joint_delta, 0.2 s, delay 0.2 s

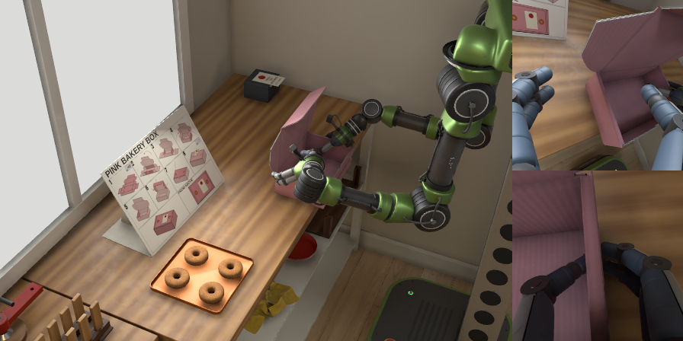R joints -3 -8 102 46 -58 65, 565 -135 35, 69 -1 -72, -2 -100 0, 4, tips 0 -11 142, 12 10 145, -12 11 145. L joints 26 -2 112 83 -102 55, 535 207 202, 69 -50 -52, -38 -86 33, 100, tips 0 59 146, 12 -58 147, -12 -58 147. Torso joints 627. Base. Camera -68 1696 1414, 35 -71 -61, -90 -44 0

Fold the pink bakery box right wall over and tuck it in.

R494503494496507501496t500511495i500488495m500489496 L504505490502498496500i500500500m500500500 B516520523
